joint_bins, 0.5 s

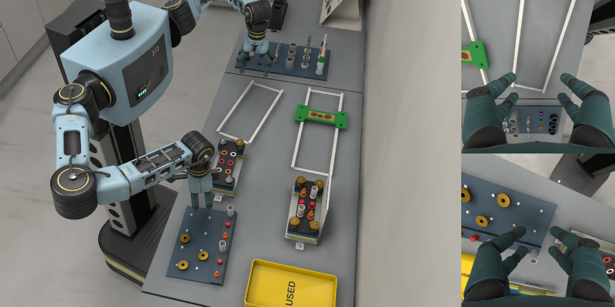R joints 92 55 -101 123 86 -81 -58, 390 -175 99, 0 1 -100, -59 81 1, 35, tips 19 -26 131, 19 25 131, -19 25 131, -19 -25 131. L joints 111 104 -103 140 -88 99 -129, 295 355 171, 0 0 -100, -96 -27 0, 67, tips 19 41 131, 19 -41 131, -19 -41 131, -19 41 131. Torso joints 728. Base. Camera 798 -768 1115, -31 58 -75, 88 47 1

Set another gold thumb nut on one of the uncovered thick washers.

123 164 115 125 117 141 26 79 128 128 128 128 128 128 128 128 128 128 128 128 128 128 128 128 128 128 128 154 128 128 128 128 128 128 128 128 128 128 128 128 128 128 128 128
